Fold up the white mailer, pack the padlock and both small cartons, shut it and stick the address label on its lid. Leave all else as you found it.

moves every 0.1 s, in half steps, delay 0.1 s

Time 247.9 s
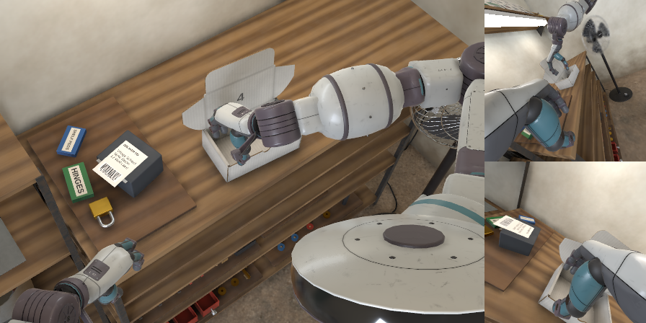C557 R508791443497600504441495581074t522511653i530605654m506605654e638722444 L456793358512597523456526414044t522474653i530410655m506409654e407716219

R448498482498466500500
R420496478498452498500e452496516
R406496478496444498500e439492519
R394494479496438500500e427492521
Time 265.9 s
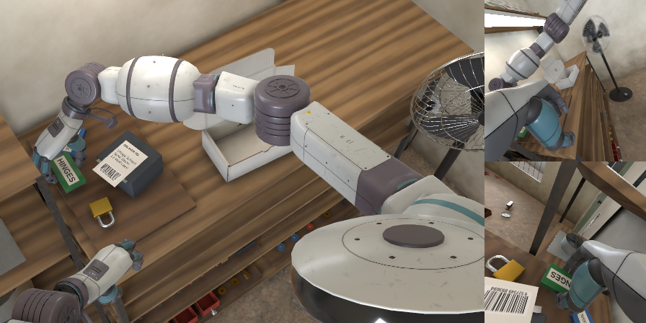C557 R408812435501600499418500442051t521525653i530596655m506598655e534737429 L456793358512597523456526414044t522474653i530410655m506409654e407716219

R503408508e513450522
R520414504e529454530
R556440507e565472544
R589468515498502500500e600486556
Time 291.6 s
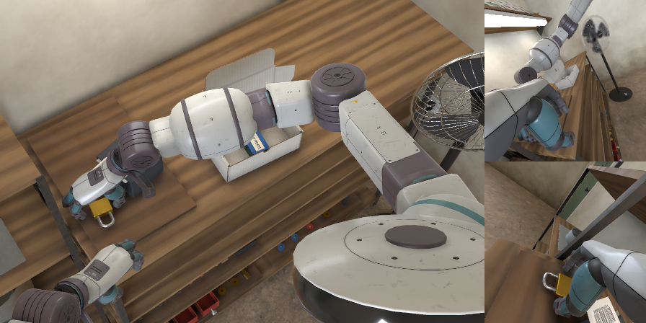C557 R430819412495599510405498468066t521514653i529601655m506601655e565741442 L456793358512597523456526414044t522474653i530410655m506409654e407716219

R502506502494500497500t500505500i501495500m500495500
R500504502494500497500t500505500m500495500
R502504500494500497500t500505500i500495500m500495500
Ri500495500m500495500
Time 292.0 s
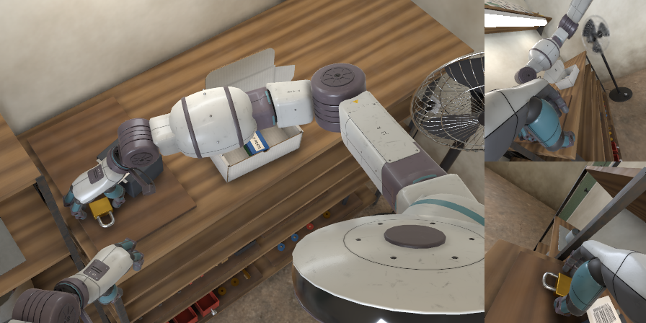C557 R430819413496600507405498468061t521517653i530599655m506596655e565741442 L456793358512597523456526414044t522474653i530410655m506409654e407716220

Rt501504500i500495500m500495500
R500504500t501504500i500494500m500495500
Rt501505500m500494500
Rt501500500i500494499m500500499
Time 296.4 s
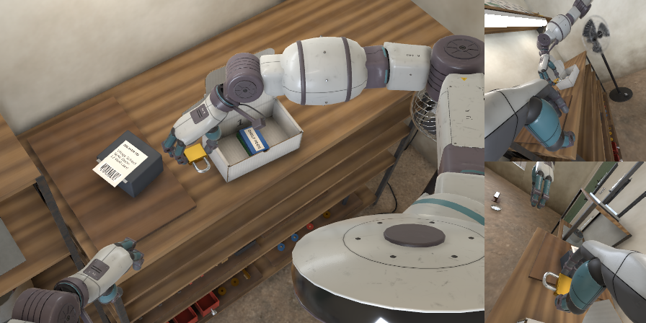C557 R489795440495600506408498462046t521521653i530586655m506590654e626723448 L456793358512597523456526414044t522474653i530410655m506409654e407716219

R592502576e573486477
R591508578e565488478
R587516577500500500500e555490478
R580528570
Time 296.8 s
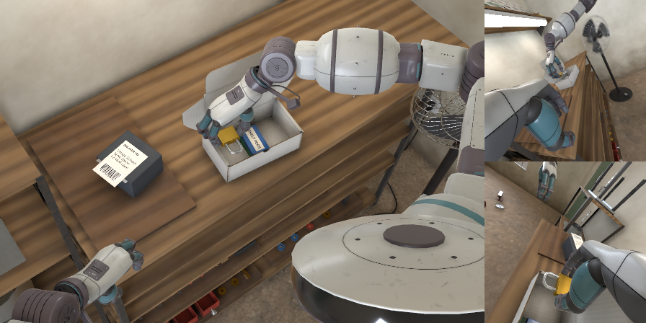C557 R509796456495600506408498462046t521521654i530586655m506590654e642720443 L456793358512597523456526414044t522474653i530410655m506409654e407716219

R560556552
R538582533
R516576514
R503548506
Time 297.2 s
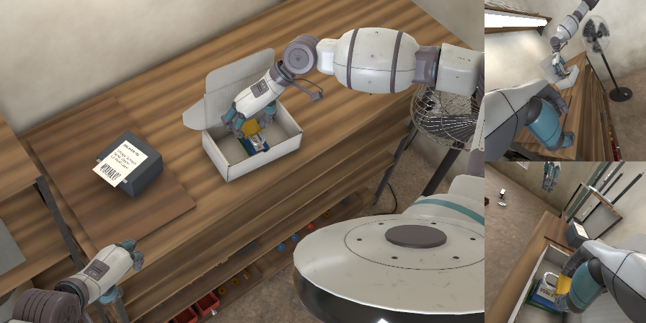C557 R522807467495600506408497462046t521521654i530586655m506590654e648722440 L456793358512597523456526414044t522474653i530410655m506409654e407716219

R498522500
R500512498
hold
hold
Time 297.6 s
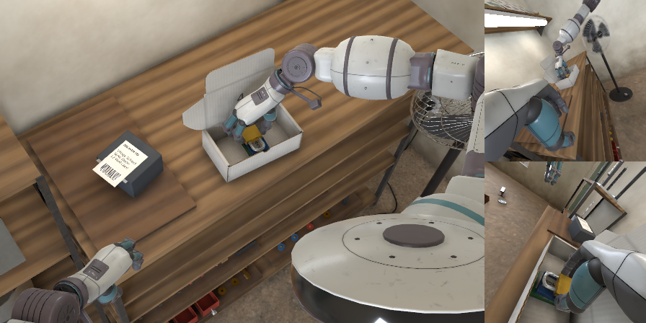C557 R522813468495600506407498462046t521521654i530586655m506590654e647724440 L456793358512597523456526414044t522474653i530410655m506409654e407716219

hold
R500500502
hold
hold
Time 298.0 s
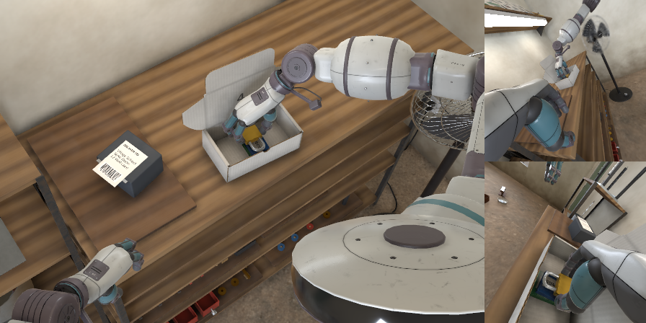C557 R522813468496600506407498462046t521522654i530586655m506590654e647725440 L456794358512597523456526414044t522474653i530410655m506409654e407716220

hold
R500498500
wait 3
Rt503517497i499487497 L503500504t500501500i500499500
R500502500t501508499i499494499m500498500 L521498527500508502500t500505500i500496500m500496500
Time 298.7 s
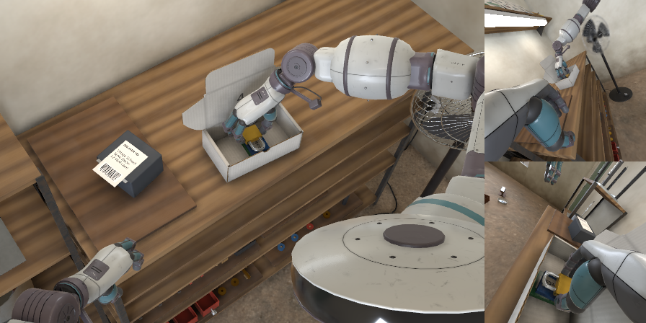C557 R522813468496600506407498462046t521522654i530586655m506590654e647725440 L456793358512597523456526414044t522474653i530410655m506409654e407716219

Rt499500500i501500500m500501500 L542496553502516504500t500508500i500492500m500493500
R500504500t499499500i501500500 L559492582503522506500t500509500i500491500m500491500
R500506498i500501500m500501500 L565490599503526506500e472512632
Rt500499500m500501500 L565486609503530508500e476506650
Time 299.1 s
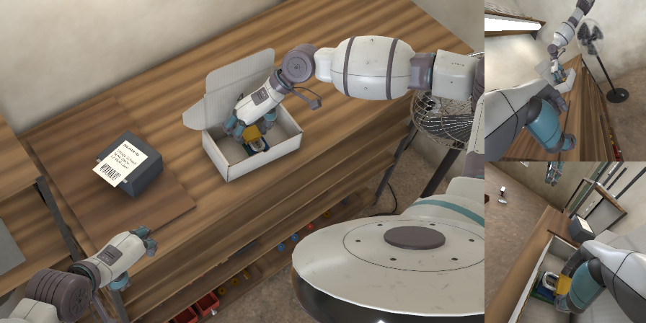C557 R522813468496600506407498462049t521520654i531587655m506591654e647725440 L463793368512597523448526419059t522482653i530402655m506402654e404719232

R500494498i500502500m500502500 L565482613503532510500e485504655
R501452494t501496500i500506500m500505500 L559480612503530510500e496504651
R501408488500498500500t501493499i500511499m500508500 L553476609505530511500e505502644
R510390485504492502500i500511499m500508500 L547474610505530511500e513502639
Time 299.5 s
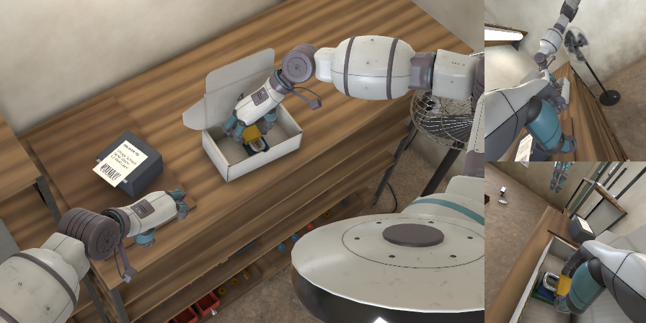C557 R522811467496600506408498462053t521518654i530590655m506593654e648724440 L476790390510597522430523432065t521485653i530399655m506399654e400720263

R523396493508484503500t500498500m500504500 L543476610505532511500e522506638
R548408522513468508500t500502500 L537474609505530511500e529506628
R568420551517454510500 L530476602505530511500e534504617
R574434571517444510500 L524470604505528511500e539498614
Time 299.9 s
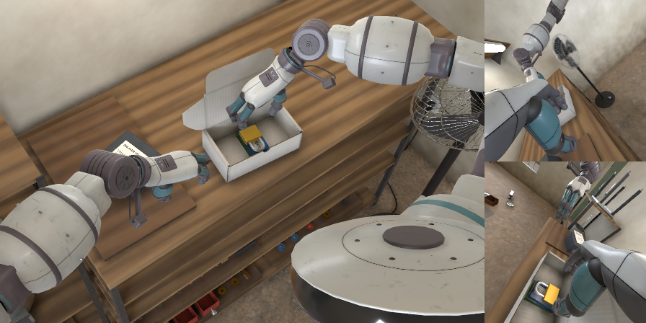C557 R526790467492599511413498451067t522513653i530601654m506600654e654716437 L484785412508597523415519450065t521485653i530399655m506399654e404721291

R565444580513440508500 L517462605505528513500e543492614
R545458596509436505500 L511462606505528513500e549488611
R523466608505438505500 L503460605505528513500e553484607
R505476595502450502500 L498464613506532515500e567484615
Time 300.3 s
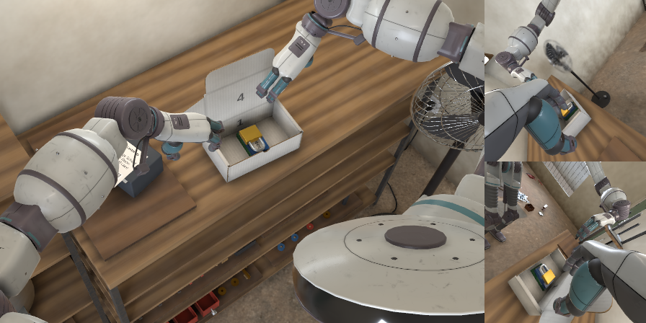C557 R539778483479597516439500420066t522515653i530601654m506600654e654714438 L489778434505597524406513470065t521485653i530399655m506399654e413720315

R500494568500466500500 L498478619506538515500e583490625
R500512536502482498500 L498492617506544515500e597492627
R505532513 L496502600504544515500
R506558497 L499526558503530510500
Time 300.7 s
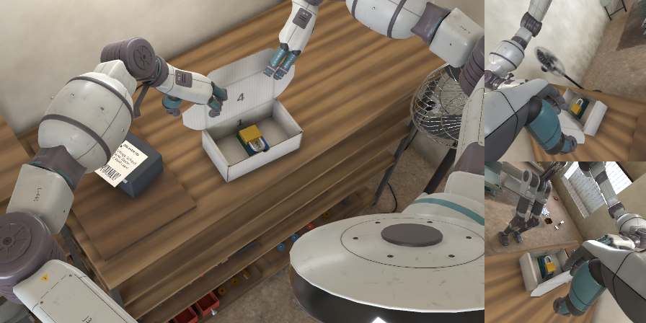C557 R539775498473596510463499407066t522515653i530601654m506600654e640716444 L487773457504596527400505496065t521485653i530399655m506399654e429718339

R505564493500500500500 L502540520
R501544494 L498558496
L497564490502498502500e497528492
L499544492
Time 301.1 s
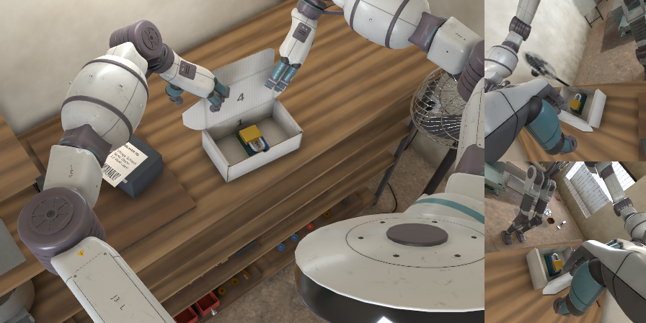C557 R541787497474596510463499407066t522515653i530601654m506600654e640720444 L488780465503596527400501510065t521485653i530399655m506399654e439721348

hold
L504504500
R502502500
hold
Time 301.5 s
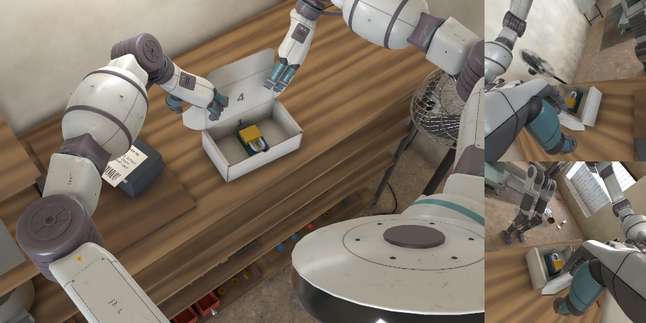C557 R540786497474596510463500407066t522515653i530601654m506600654e640720444 L488786464503596528400500509065t521485653i530399655m506399654e439724347

hold
R498500498 L496498498
R498498498
hold
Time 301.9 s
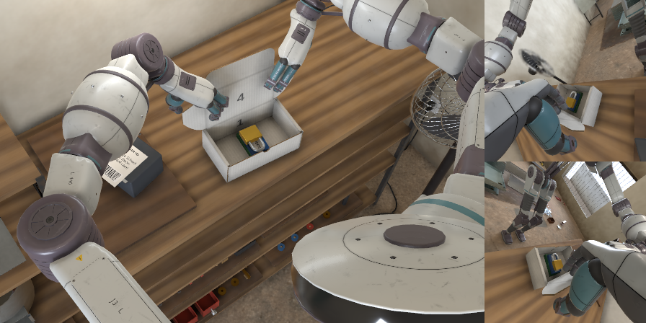C557 R540786497474596510463500407066t522515653i530601654m506600654e640720444 L488786464503596528400500509065t521485653i530399655m506399654e439724347

hold
hold
hold
R502500496500512500500t500504500i500496500m500497500 L504500498500488500500t500494500i500503500m500503500
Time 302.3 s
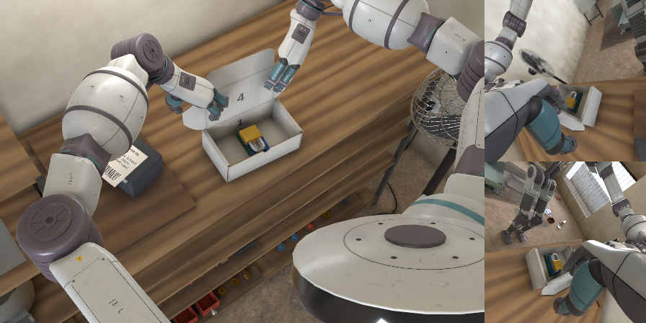C557 R540786497474596510463500407066t522515653i530601654m506600654e640720444 L488786464503596528400500509065t521485653i530399655m506399654e439724347

R507500493502526502500t500508500i500493500m500493500 L509500495502474500500t500491500i500507500m500507500
R511500489502534504500t500510500i500490500m500490500 L509500491504464498500t500489500i500510500m500510500
R512496487501536506500t500511500i500490500m500489500 L511498489506464497500t500491500i500511500m500511500e460490463
R510496487499538508500t500504500i499498500m500499500 L511500491506462497500t500503500i500506500m500505500
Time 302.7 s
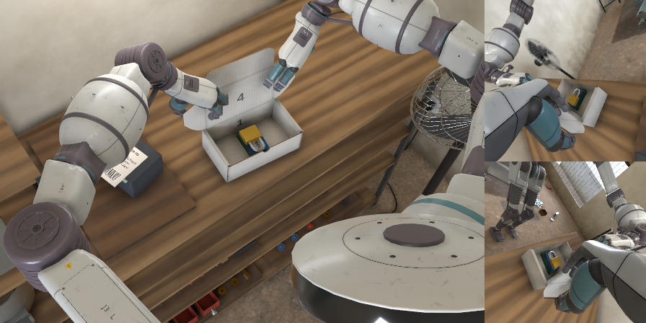C557 R541786496475596515448500415049t522523653i530592654m506593655e646719441 L489786463498596529400500491048t521476653i530408655m506407655e434723343

R505498489499540510500t501516497i499492498m500498498 L511500493507460495500i500504500m500505500
R505500491499542512500t503528492i499484496m500494497 L511500495509458495500t502488498i500508498m500504498
R505498489497544512500t504530491i500483495m500491497 L509500495509456493500t503471494i500516495m500508497
R504496486496544514500t503526491i500483495m500486497 L511498493511456489500t504461489i499521493m500511496e471464470
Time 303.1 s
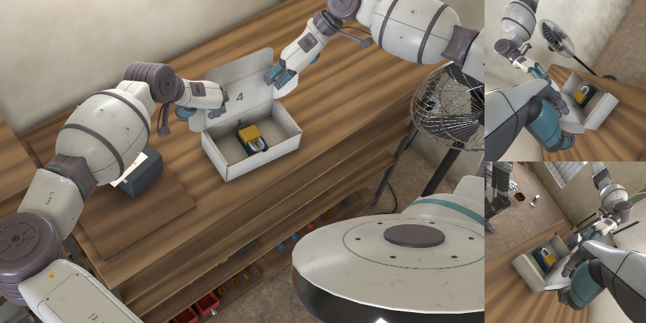C557 R543786494475594521428497430028t522537651i529582652m506589653e658717435 L491786462492595531406503467043t520477653i530415654m506411655e427720336

R500494484494544517500t501513497i500491499m500490499 L511496491514456488500t503476493i500512496m500508498e473462473
R500494486494544519500t500502500i500498501m500494500 L511494491514456488500t501490498i500505500m500507500e477490471
R502496486494542517500t500498502i500500502m500495500 L511494491514458488500t500502502i500500502m500506500e482530470
R499498488496542518500t500494503i500503502m500495500 L513496494514458488500t500506503i500498503e488562470
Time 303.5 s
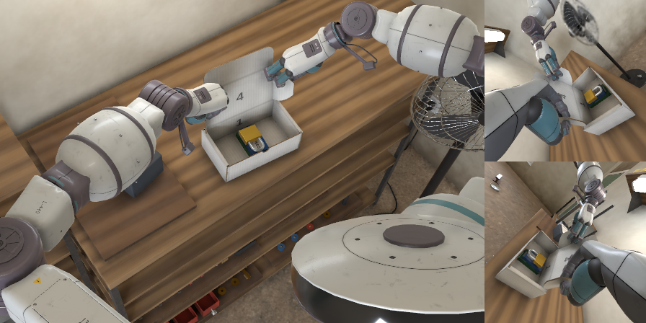C557 R543785491472593526410485459005t523551648i529571651m506582653e668713429 L493785460488593536423515438006t522450648i530431650m507417654e422714331

R497498488496544518500t500492503i500505502m500496500 L513498495514458488500t500506503m499507499
R497498488498542516500t501492503i500506502m499497500 L512498497513458490500t501505502i500497502
R499498488498536514500t502494501 L510498497511464493500t502503501i500498501m499504499
R499500490499532512500t503496501i500503501m499498499 L508498499509468495500t503502501i500498501m500503499
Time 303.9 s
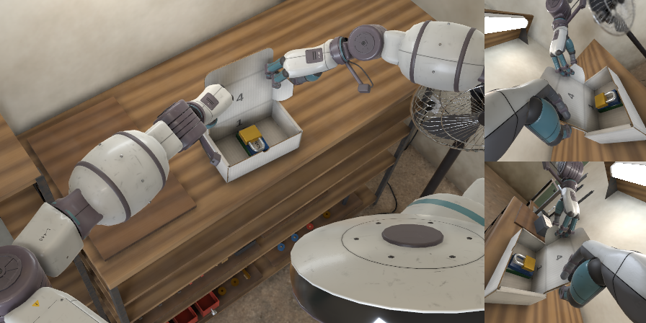C557 R542785489471590532404474486019t520540652i529576654m506582655e675709424 L496785459485590540444526421015t520460652i530428653m506420655e421729326

R497500492499528510500i500502501 L508500499509470495500t503502501i500498501
R497500492501524508500t502499501 L508502499509474495500
R499500494501520508500t502499500i500501500 L506502499508480497500t503500500i500498500
R498500496499516508500 L506502501506484499500t502500500
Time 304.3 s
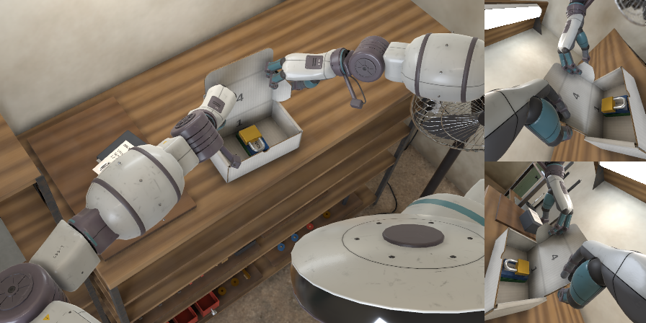C557 R542784487471589536405469502025t520536653i529579655m506583655e678707421 L498784459482589542459532414020t520463653i530426654m506419655e425743324

R498500498499516506500t502500500i500501500 L506502501506484499500
R498500498499516506500 L506500501506484499500t502500500
R497500496501516506500 L506500501506484497500m499502500
R496498498501516508500 L506500501506486497500e516524502
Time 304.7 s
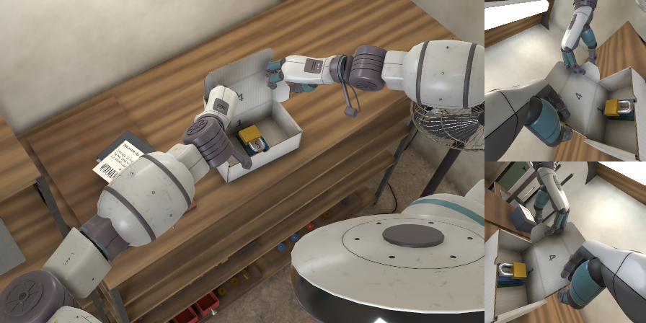C557 R541785486471588539408464513027t520534653i529580655m506583655e679707420 L499784460478587544470536412022t520464653i530424654m506420655e428750324

R496496498501516510500 L506500503508486497500
R496496500501514512500 L506500503510486497500
R494498497501514512500 L508502503511486495500
R492496497503514512500t502501500 L508498503511486495500
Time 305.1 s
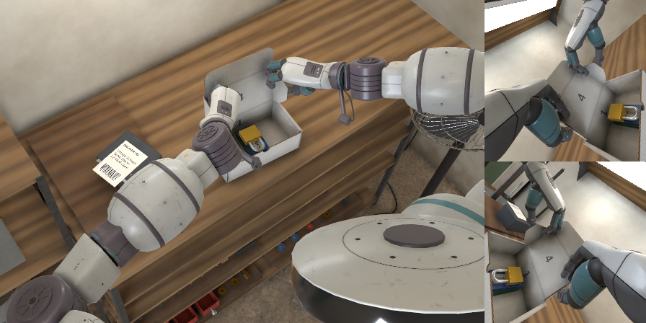C557 R540785485469586542412458521027t520534653i529580655m506583655e679707420 L500784460476585546479542412022t519465653i530424654m506419656e432755324

R492494497503514512500 L508498503510486497500
R492496497502516516500 L508498503517484496500
R490496497503518523500 L509498505521482492500e525540495
R489496495505518527500 L511498505525482493500e527542493
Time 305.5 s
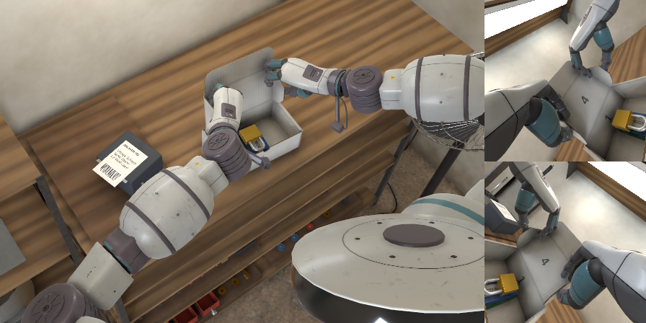C557 R538784484466582546419450529028t520533653i529580655m506582655e679707420 L502784461475582552490551414023t519465653i530424654m506419656e436763324

R487492494507516529500 L511494509529484493500e533548492
R487496494507514529500 L511500507527486493500
R491498495506510521500 L505502505519490496500
hold
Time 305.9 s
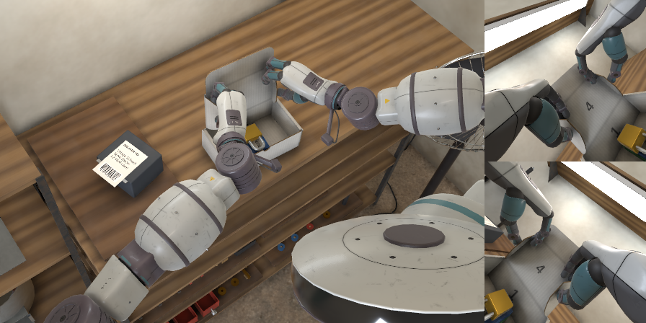C557 R535783484456573553433434535028t520532653i529580655m505582655e678710421 L504783463473573562501565424023t520466653i530424654m505420656e442773322

L502498500
L502498500502500500500
hold
L500500500
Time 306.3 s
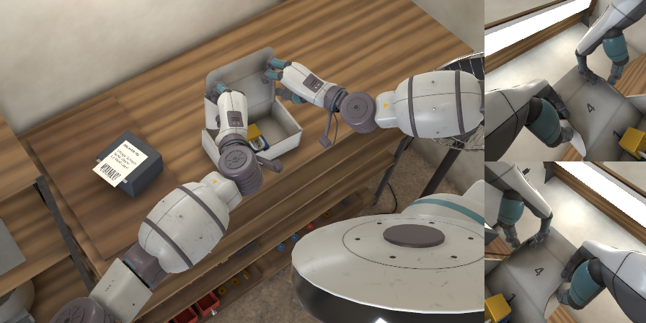C557 R535783484456572554435433535028t520532653i529580655m505582655e677711422 L504783464472572564502567426023t520466653i530424654m505420656e444775321

R500500500
hold
hold
R502500498
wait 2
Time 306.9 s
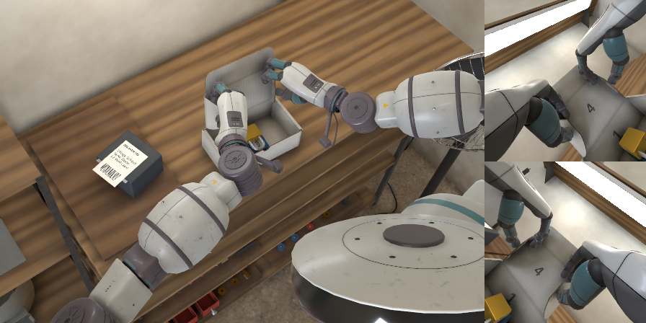C557 R535783484456572554435433535028t520532653i529580655m505582655e677711422 L504783464472572564502567426023t520466653i530424654m505420656e444775321

R500498500
hold
R504500500499496494500t501501500m500499500 L498498496494502501500t501499500
R510502503496490481500t500501500m500499500 L495498491481508506500t500499500m500501500
R514500504493486473500t500499500m500501500 L493498489473514509500t500501500i500499500m500499500
